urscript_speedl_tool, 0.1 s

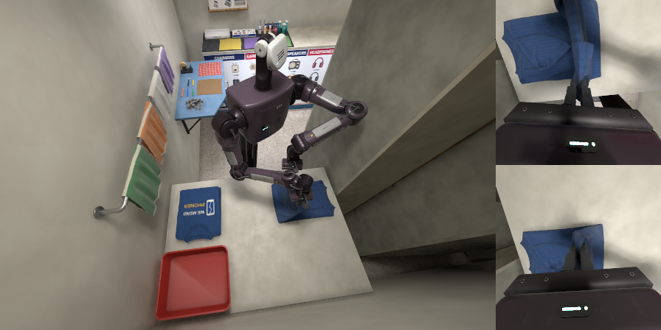R 265 968 331, 7 98 -17, -99 5 -12, 7. L 239 969 519, 4 99 -16, -99 5 9, 7. Base. Camera 1212, -1 85 52, 100 2 0

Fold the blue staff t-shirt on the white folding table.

speedl(in_tool([0.000, 0.000, 0.000, 0.00, 0.00, 0.00]), a=5) # right
rq_move(242) # right
speedl(in_tool([0.000, 0.000, 0.000, 0.00, 0.00, 0.00]), a=5) # left
rq_move(239) # left
set_base([0.023, 0.035, 0.00])
